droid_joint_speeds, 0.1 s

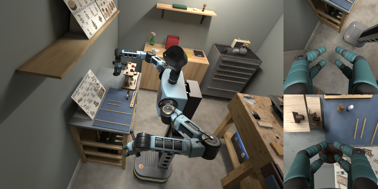R joints 78 64 -73 79 -97 95 106, 518 -424 262, 0 0 -100, 4 100 0, 12, tips 18 -14 131, 19 14 131, -19 15 131, -19 -15 131. L joints 74 135 -69 133 -59 75 -155, 263 420 340, 24 -26 -93, -87 -48 -9, 21, tips 19 18 131, 19 -19 131, -19 -19 131, -19 18 131. Torso joints 815. Base. Camera 245 836 1155, 0 -74 -67, -99 -10 11

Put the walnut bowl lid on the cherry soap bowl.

[0.00, 0.00, 0.00, 0.01, 0.00, 0.00, 0.01, 0.89, 0.000, 0.000, 0.000, 0.000, 0.000, 0.000, 0.000, -0.013, -0.013, 0.000, 0.000, 0.000, 0.00, 0.00, -0.01, -0.01, 0.00, 0.00, -0.01, 0.81, 0.000, 0.000, 0.000, 0.000, 0.000, 0.000, 0.000, 0.000, 0.000, 0.000, 0.000, 0.000, 0.000, 0.000, -0.031, 0.00]
